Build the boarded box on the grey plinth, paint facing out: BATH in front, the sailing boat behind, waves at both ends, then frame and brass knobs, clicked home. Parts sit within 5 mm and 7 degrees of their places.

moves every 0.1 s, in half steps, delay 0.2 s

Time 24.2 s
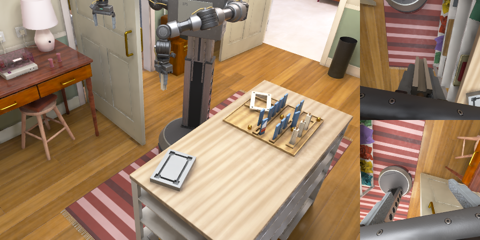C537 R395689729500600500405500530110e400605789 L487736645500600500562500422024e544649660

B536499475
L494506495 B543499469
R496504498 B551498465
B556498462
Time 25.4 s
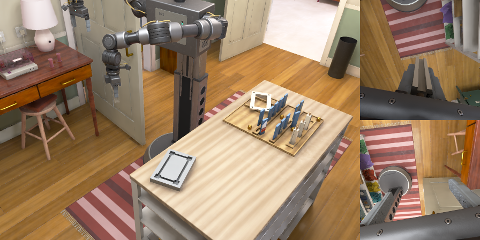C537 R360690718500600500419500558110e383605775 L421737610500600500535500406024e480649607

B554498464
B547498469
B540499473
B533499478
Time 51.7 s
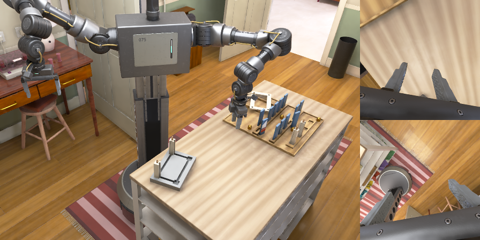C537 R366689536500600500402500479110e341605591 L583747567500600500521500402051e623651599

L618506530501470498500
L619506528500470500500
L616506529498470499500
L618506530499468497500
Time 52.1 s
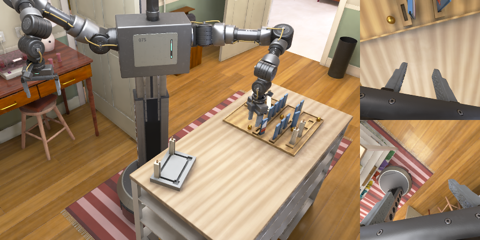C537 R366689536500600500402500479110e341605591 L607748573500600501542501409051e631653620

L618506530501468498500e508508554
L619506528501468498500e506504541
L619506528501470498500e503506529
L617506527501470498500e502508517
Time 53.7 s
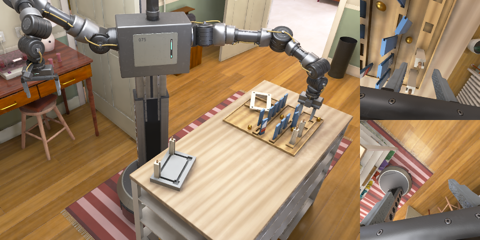C537 R366690536500600500402500479110e341605591 L676750590500600500581500442051e634660629

L498544499
L498562499500498500500
L498568499
L500574500
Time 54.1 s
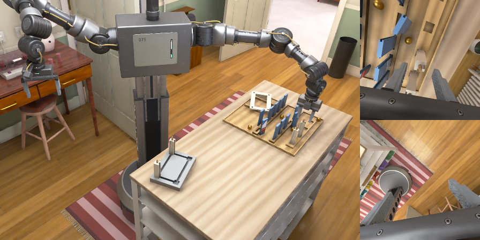C537 R366690536500600500402500479110e341605591 L676755590500600501581500442051e633661628

L500572500
L500562500
L500548500
L500528500
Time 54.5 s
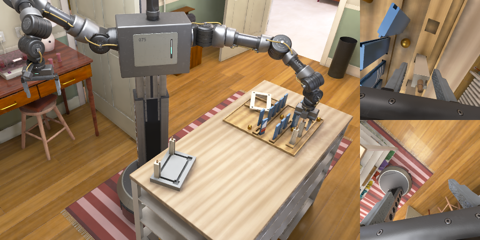C537 R366689536500600500402500479110e341605591 L676769590500600501582500443051e633668624

L500512500
hold
L500502500500500500460
L500502500500500500460
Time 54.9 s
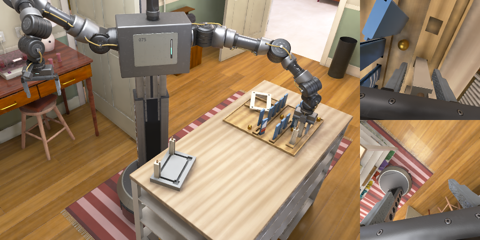C537 R366690536500600500402500479110e341605591 L676774590500600500582500443051e632672622

L500502500500500500460
L500502500500500500465
hold
hold
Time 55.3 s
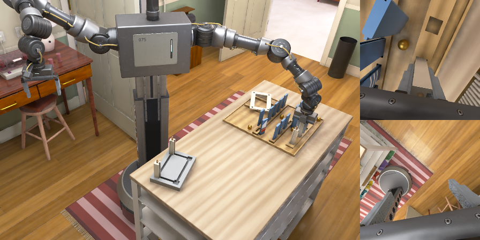C537 R366690536500600500402500479110e341605591 L676774590500600500582500443024e632672622

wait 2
L500482500
L500456500
L500424500
L499402502e507458535
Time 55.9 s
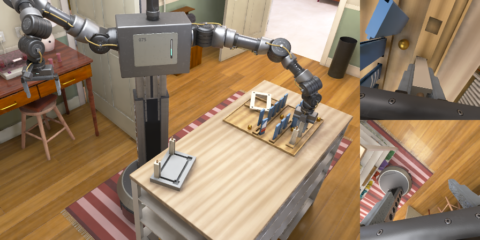C537 R366690536500600500402500479110e341605591 L676773590500600500582500443024e632672622

L494394499
L486398497
L460418486500502500500
L432442476500504500500
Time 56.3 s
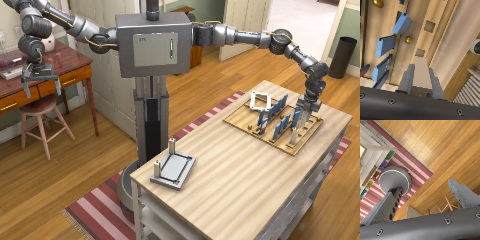C537 R366690536500600500402500479110e341605591 L675754590500600500582500443024e634663629

L406470469502510501500
L392490464501516503500e499488515
L387504461501524503500
L384512460499532502500
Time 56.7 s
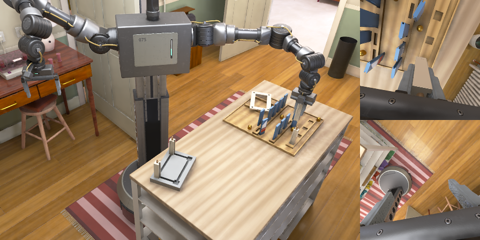C537 R366689536500600500402500479110e341605591 L664741586501600500580499440024e634659636

L384518460499534502500
L385518460499534502500
L384518462501536503500
L383518461501536503500
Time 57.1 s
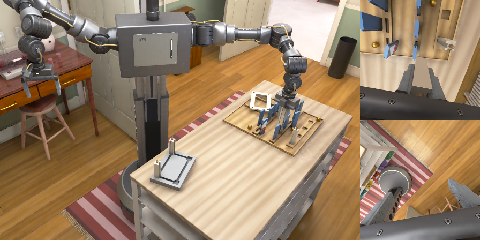C537 R366690536500600500402500479110e341605591 L638743577501600500565499424024e634658636

L384518460501536503500e490490436
L384518460500534500500
L386516463500534500500
L386516463499534502500
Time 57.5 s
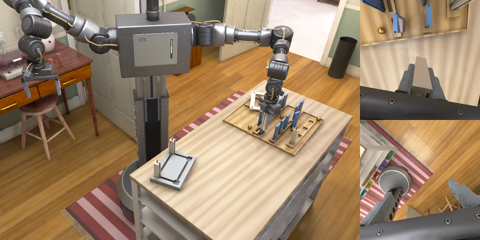C537 R366690536500600500402500479110e341605591 L616746569500600500544500410024e633657625

L387516461501536503500
L385516460502536501500e461498401
L387516461500534500500e450496397
L387514461499534502500e444496401
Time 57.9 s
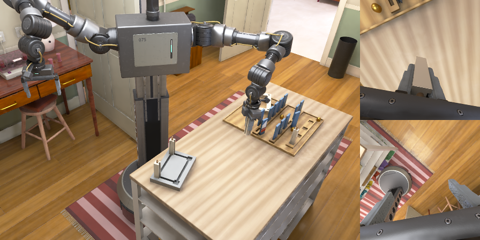C537 R366689536500600500402500479110e341605591 L593749562500600500521500402024e628657608

L386516463499534502500
L388516464500534500500
L387516461500534500500
L390514461500534500500
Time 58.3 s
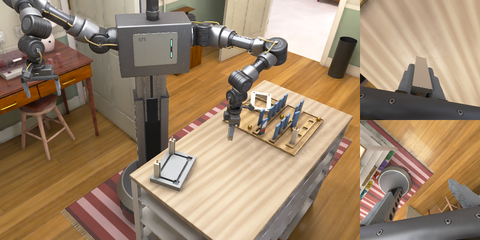C537 R366690536500600500402500479110e341604591 L570752554500600500497500400024e617657588

L387514461499534502500e414504419
L389516462499532502500
L391520463500526500500
L394528465500520500500
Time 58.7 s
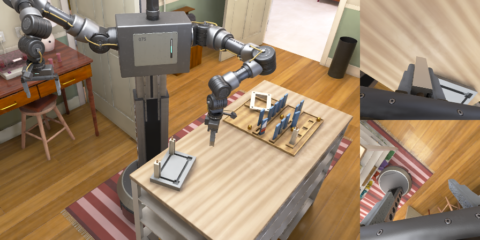C537 R366689536500600500402500479110e341604591 L548754546500600500474500403024e600660569

L409536471500512500500
L429546476
L458548485
L481544493
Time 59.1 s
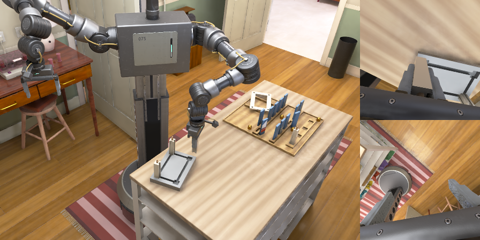C537 R366690536500600500402500479110e341604591 L528760540500600501462501407024e581664557

L496528498
hold
hold
hold
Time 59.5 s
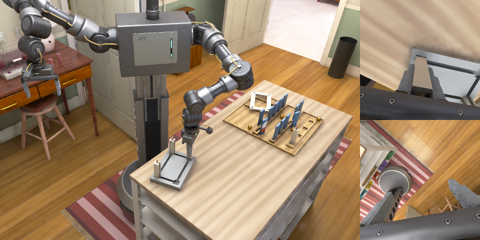C537 R366690536500600500402500479110e341604591 L524767538500600501462501407024e574671555

hold
L500506500
L500512500500502500500
L500514500
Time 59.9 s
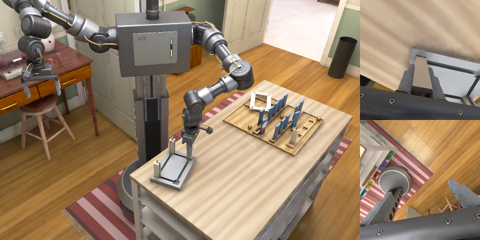C537 R366690536500600500402500479110e341604591 L524767538500600500462500407024e575671555

L500514500
L500514500
L500516500
L500514500
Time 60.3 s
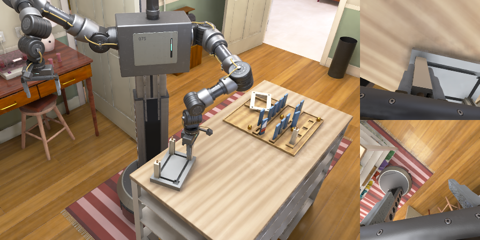C537 R366690536500600500402500479110e340604591 L524769538500600500461500408024e574672555

hold
hold
hold
L503514499499500502500
L503522499497500501500
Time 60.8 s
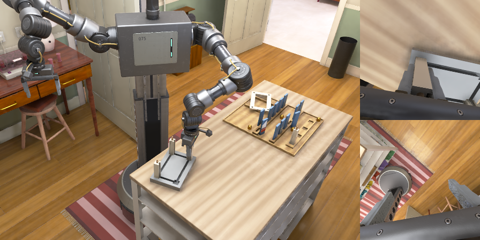C537 R366690536500600500402500479110e340604591 L523771538500600500461501408024e574673555

L501526498
L501528498
L501528498
L503534499
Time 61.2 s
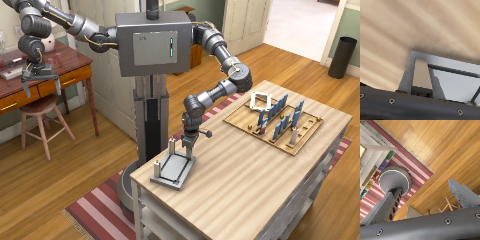C537 R366689536500600500402500479110e340604591 L523773538500600500461500408024e574675555

L503536499
hold
hold
L503528499
L503520499
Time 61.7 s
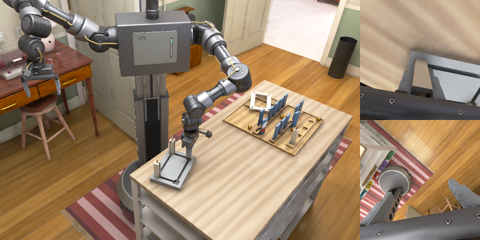C537 R366689537500600500402500479110e340604591 L523773538500600500461500408024e574675555

L503514499
L503508499
L501506498
L501504498499500502527
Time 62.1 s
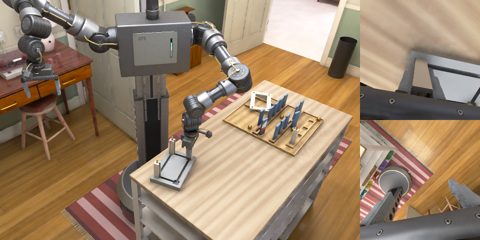C537 R366690536500600500402500479110e340604591 L523773538500600500461500408024e574675555

hold
hold
hold
hold
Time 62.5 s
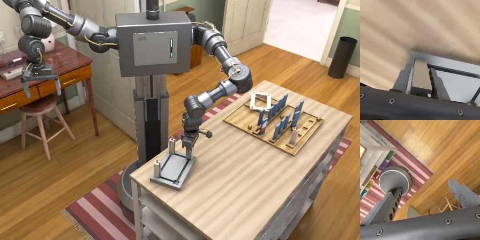C537 R366689536500600500402500479110e341604591 L523773538500600500461500408035e574675555

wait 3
L502500501
L502484501
L500460500
L498428499
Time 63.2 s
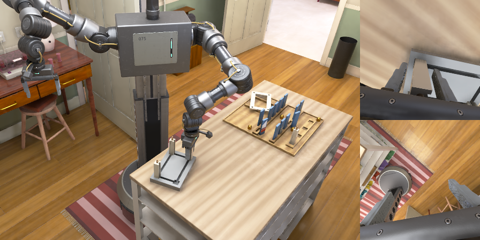C537 R366690536500600500402500479110e341604591 L524773538499600499461499408051e574675555

L500406500e507424495
L505396503e511402501
L517402507e511398508
L544422511e540418523
